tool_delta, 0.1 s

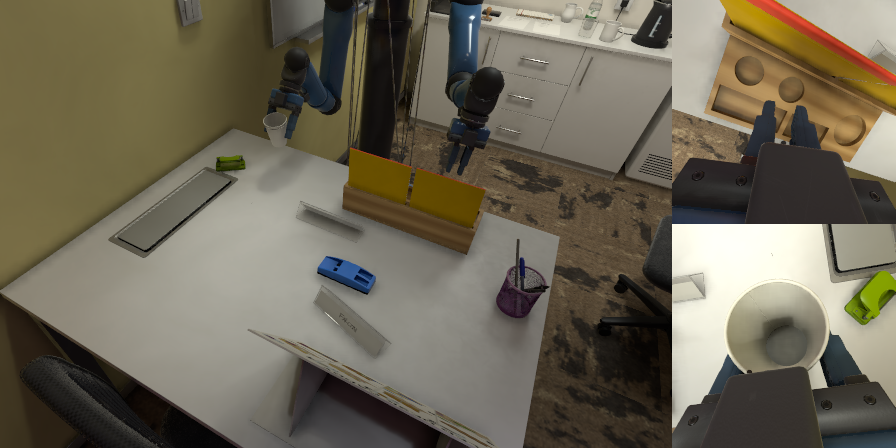R -160 676 1140, -26 82 -52, -90 0 45, 65. L 338 626 896, -17 96 -22, -97 -12 23, 20. Base. Camera 1144, 2 68 73, 100 -3 0

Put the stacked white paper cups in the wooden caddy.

R501500502500500500499 L501501501500500500500 B492514481
